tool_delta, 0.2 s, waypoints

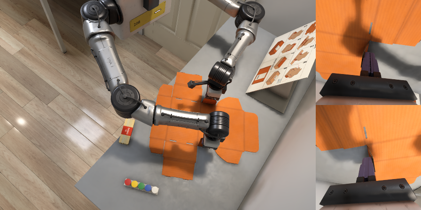R 253 969 352, 0 100 0, 16 0 99, 0. L 286 969 565, 0 100 0, 16 0 99, 0. Base. Camera 1893, 5 88 47, 100 -6 0

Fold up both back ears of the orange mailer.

R500525510500500500500 L500474510500500500505 B500500500
